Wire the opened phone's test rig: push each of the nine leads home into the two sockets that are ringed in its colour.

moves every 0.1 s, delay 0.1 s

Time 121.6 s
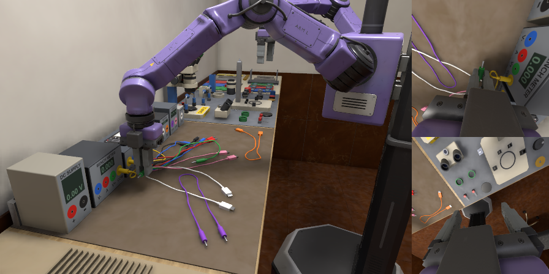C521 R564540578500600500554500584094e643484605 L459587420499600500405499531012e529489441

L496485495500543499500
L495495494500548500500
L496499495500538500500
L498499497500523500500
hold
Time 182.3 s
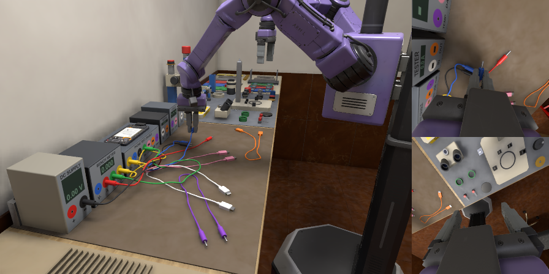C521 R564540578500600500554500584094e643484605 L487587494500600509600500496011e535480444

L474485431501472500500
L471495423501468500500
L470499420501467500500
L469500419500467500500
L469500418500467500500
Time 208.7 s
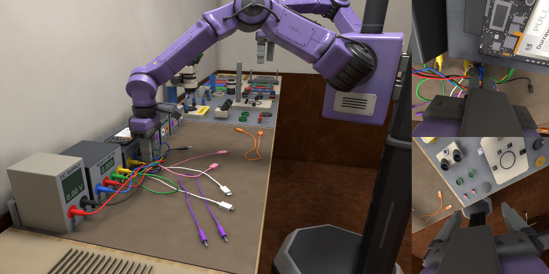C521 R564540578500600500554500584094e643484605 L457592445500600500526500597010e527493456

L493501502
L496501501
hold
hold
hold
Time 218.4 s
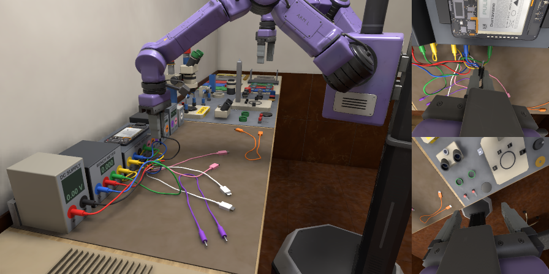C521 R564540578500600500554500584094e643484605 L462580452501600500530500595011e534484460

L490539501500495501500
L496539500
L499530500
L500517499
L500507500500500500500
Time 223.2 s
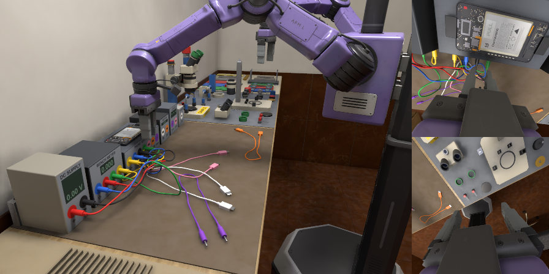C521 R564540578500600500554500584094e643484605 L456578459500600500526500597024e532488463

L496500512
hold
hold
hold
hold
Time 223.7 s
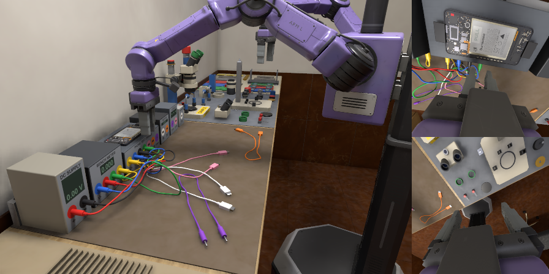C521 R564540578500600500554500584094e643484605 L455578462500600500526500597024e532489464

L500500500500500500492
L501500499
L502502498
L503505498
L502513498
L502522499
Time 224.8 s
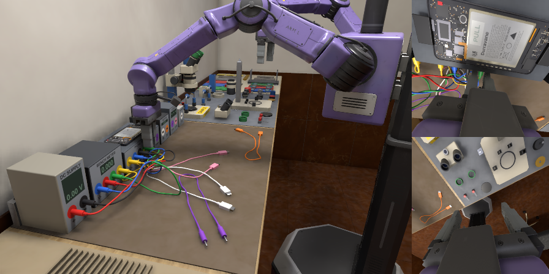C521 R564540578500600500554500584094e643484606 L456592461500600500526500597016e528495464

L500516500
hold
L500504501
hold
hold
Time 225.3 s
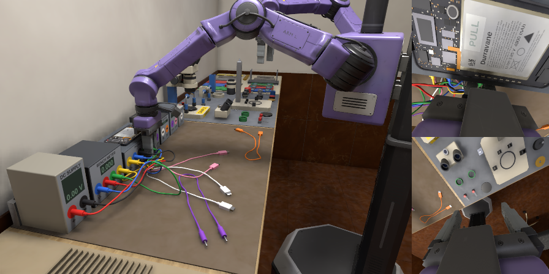C521 R564540578500600500554500584094e643484606 L456597461500600500526500597016e527497464

L501500501501500500484
hold
hold
hold
hold
hold
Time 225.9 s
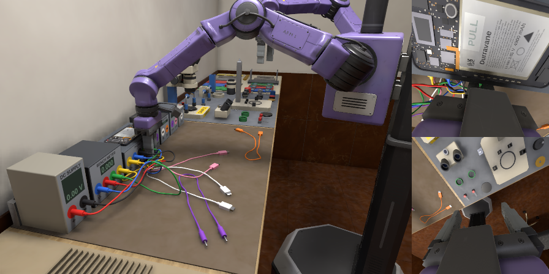C521 R564540578500600500554500584094e643484605 L456597462500600500526500597011e527497464

hold
L501500500
L503500500
L504500499
L505500499
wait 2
L505500499
hold
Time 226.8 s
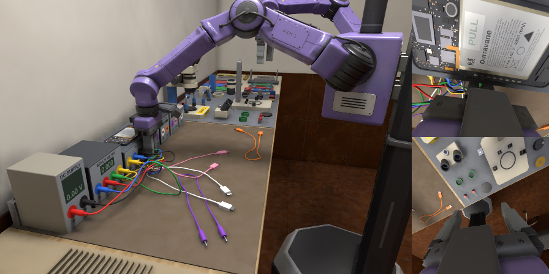C521 R563540578500600500554500584094e643484606 L456597462500600501526500597011e528496464

hold
L506500499
hold
L509500498
L511500497
L513500497
L511500497
L507500498
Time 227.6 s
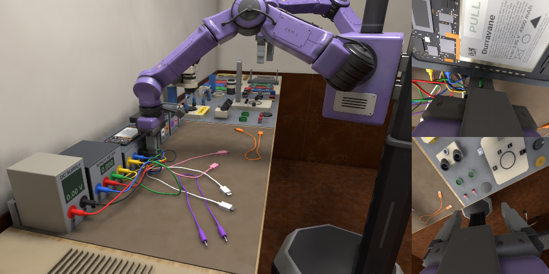C521 R564540578500600500554500584094e643484605 L460597461500600501526500597011e529494464

hold
L502500500
hold
hold
hold
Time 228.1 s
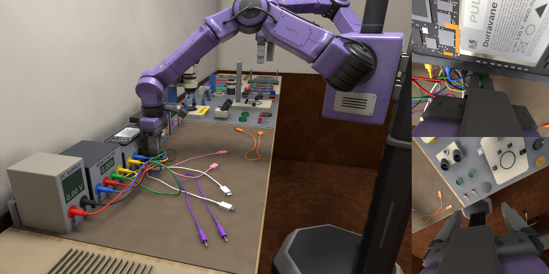C521 R564540578500600500554500584094e643484605 L461597461500600500526500597011e529494464

hold
L500498500
L501494500e503498504
L501488500
L501484500
L500484500
L500487500
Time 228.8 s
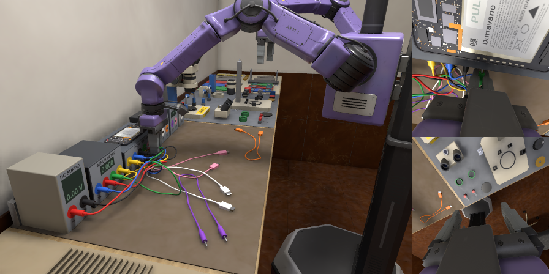C521 R564540578500600500554500584094e643484605 L461594461500600500526500597011e531492465

hold
hold
hold
hold
L500502500
L500505500
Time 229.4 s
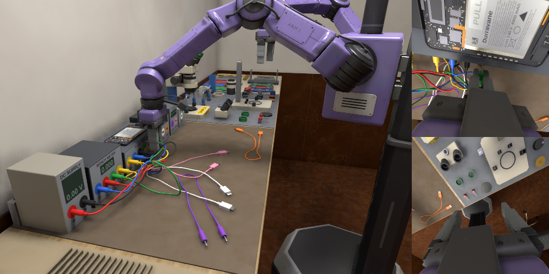C521 R564540578500600500554500584094e643484605 L461591460500600500526499597011e531491465

L500513500
L500519500
L500523500
L500521500
L500515500
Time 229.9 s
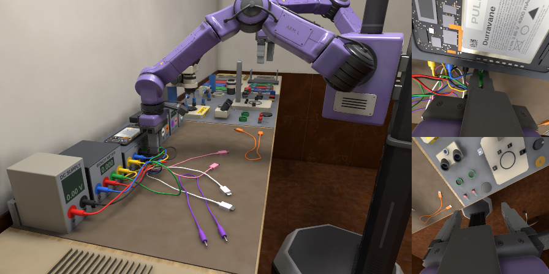C521 R564540578500600500554500584094e643484605 L461597460500600500526500597011e529494465

hold
L500501501
L500496501
L500493501
L500492500
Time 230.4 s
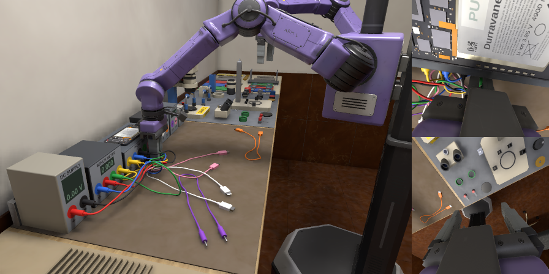C521 R564540578500600500554500584094e643484605 L460599461500600500526500597011e529495465

L500494500
L500496500
hold
hold
hold
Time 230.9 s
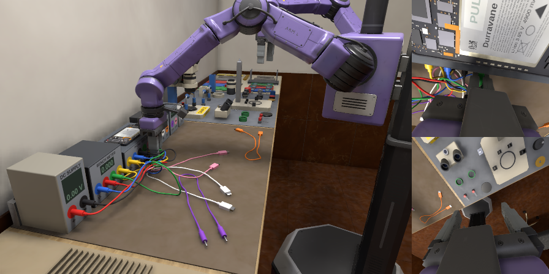C521 R564540578500600500554500584094e643484605 L460597461500600500526500597011e529494465

hold
L499500500
L497500501
L494500502
L491500503
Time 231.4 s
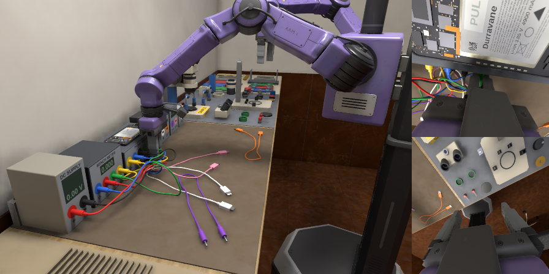C521 R564540578500600500554500584094e643484605 L459597461500600500526500597011e529495465

L490500503
L490500503
L490500503
L491500502
L493500502
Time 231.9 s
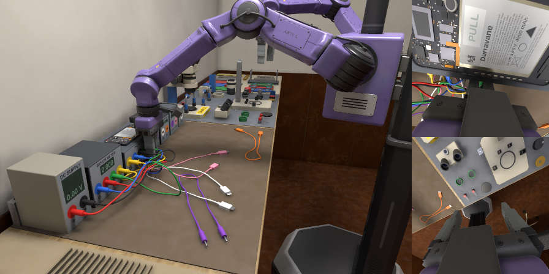C521 R564540578500600500554500584094e643484605 L457597461501600500526500597011e527498464

hold
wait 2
L493500502
L491500502
L488500503
L486500504
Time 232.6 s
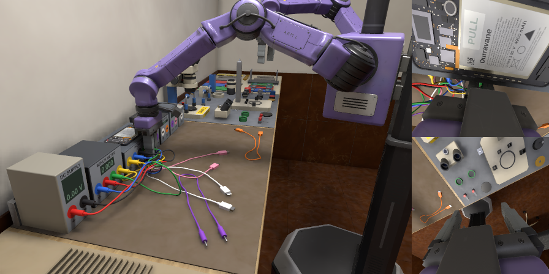C521 R564540578500600500554500584094e643484605 L456597462501600500526500596011e527499464

L485500504
hold
L488500503
hold
L491500502
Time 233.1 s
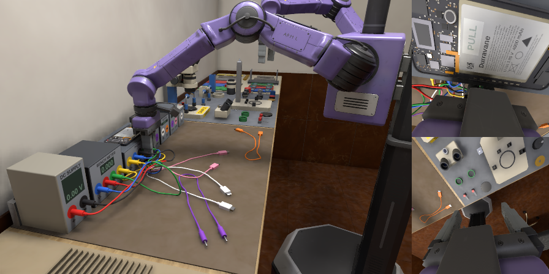C521 R565540578500600500554500584094e643484605 L455597462502600500526500596011e526500464

L494500501
L498500501
L500500500
L501500500
hold
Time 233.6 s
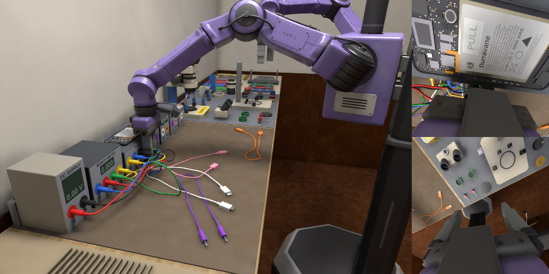C521 R564540578500600500554500584094e643484605 L455597462501600500526500597011e527498464

hold
hold
L501500500500500500510
L501500500500500500509
hold
hold
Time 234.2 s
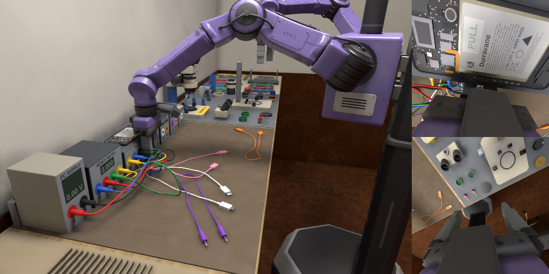C521 R564540578500600500554500584094e643484605 L456597462500600500526500597020e527498464

L500499500
L500495500
L500487500
L500469500
L500451500
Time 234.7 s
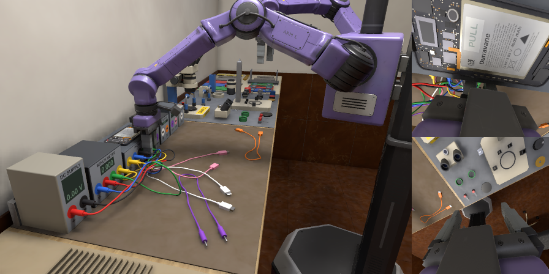C521 R564540578500600500554500584094e643484605 L456592462500600500526500597020e528496464

L500441500500499500500e516472500
L502442498500498500500
L508458494500491500500
L516475487500482500510
L527489479500469499500
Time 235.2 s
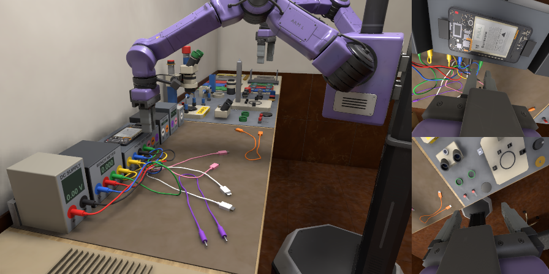C521 R564540578500600500554500584094e643484605 L457574460500600500519500598025e534485464

L536496471500458499500
L544498465500450499500
L547499463500446499500
L549500461500445499500e524481509
L549500461500444499500e522484509
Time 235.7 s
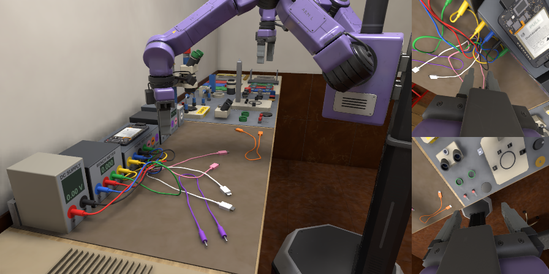C521 R564540578500600500554500584094e643484605 L473573447500600501456499590030e543476465

L549500461500444499500e520486509
L548500461500444499500e518488507
L548500461501445499500e516490505
L548500462501445499500
L548500462501445500500
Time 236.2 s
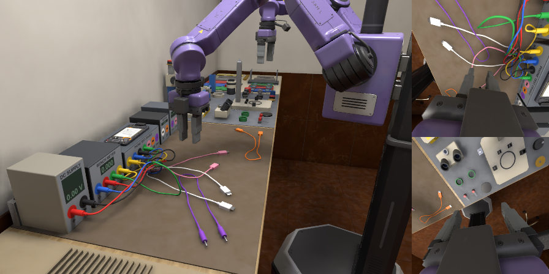C521 R564540578500600500554500584094e643484605 L492573432500600502406499534030e551471468

L548501462500445500500
L546505464500448500500
L541512468500453499500
L531526476500465499500e487506494
L520537484500477499500e478511490
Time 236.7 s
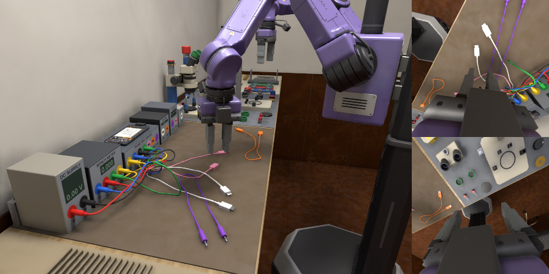C521 R564540578500600500554500584094e643484605 L510578418499600502407500463030e553469467

L510537491500488500500e478512490
L504529496500495500500e483510491
L502517499e491506494
hold
hold
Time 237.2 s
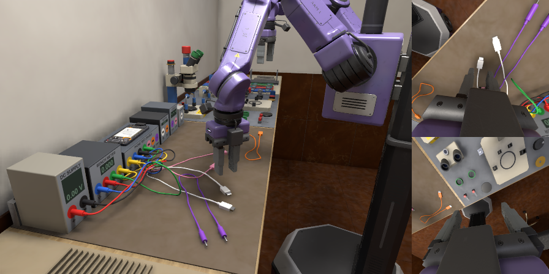C521 R564540578500600500554500584094e643484605 L512587416499600502410500457030e546473464

hold
hold
L499505502499500500494
L498512503499500499500
L498527505498500499500
L497539505
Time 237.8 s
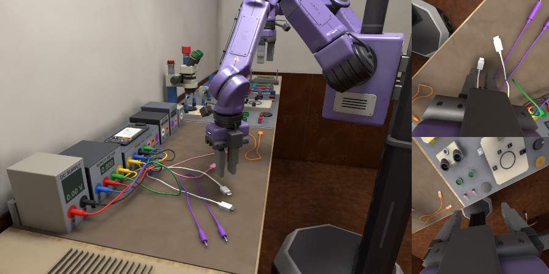C521 R564540578500600500554500584094e643484605 L512590417499600501410500457024e544475464

L498539504
L499530502
L500517500
L501508500
hold
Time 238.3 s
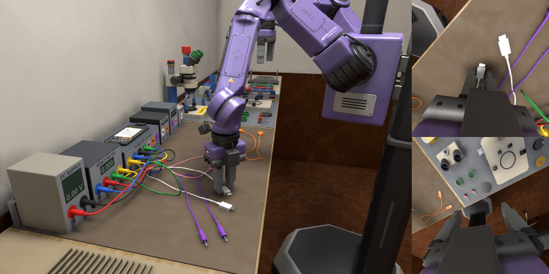C521 R564540578500600500554500584094e643484605 L511602418500600500410500457024e538479460

hold
hold
L500500500500500500477
hold
hold
hold
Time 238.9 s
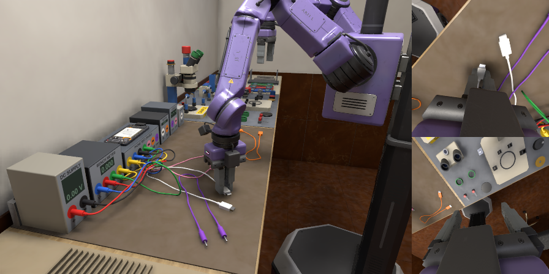C521 R564540578500600500554500584094e643484605 L511602418500600500410500457016e538479460

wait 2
L500494500
L500486500
L499470501500501500500
L498456505500504500500e525484524
L493451515500512500500e530483529
L488456527499523499500
